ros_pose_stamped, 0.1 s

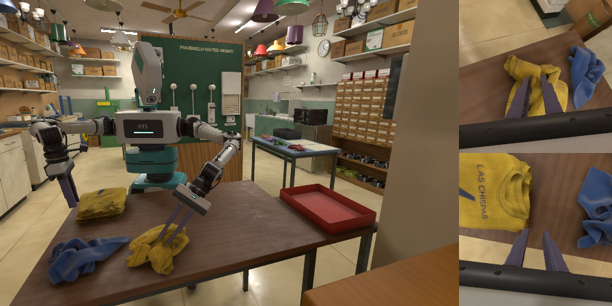R 537 -136 921, -9 9 -99, 93 37 -5, 30. L 677 247 868, 48 -53 -70, -12 -83 55, 23. Base. Camera 1320 451 1306, -97 0 -24, 0 100 0
right_pose: {position: {x: 0.5369, y: -0.1356, z: 0.9212}, orientation: {x: -0.560, y: -0.826, z: -0.013, w: 0.065}}
right_gripper: {position: 0.0295}
left_pose: {position: {x: 0.6766, y: 0.2471, z: 0.8676}, orientation: {x: 0.921, y: 0.019, z: 0.256, w: 0.292}}
left_gripper: {position: 0.0227}
base: {forward: 0.0000, left: 0.0000, turn_left: 0.000}

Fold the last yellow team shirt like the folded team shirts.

left_pose: {position: {x: 0.6777, y: 0.2498, z: 0.8655}, orientation: {x: 0.919, y: 0.019, z: 0.258, w: 0.296}}
left_gripper: {position: 0.0147}
base: {forward: -0.0002, left: 0.0000, turn_left: 0.000}
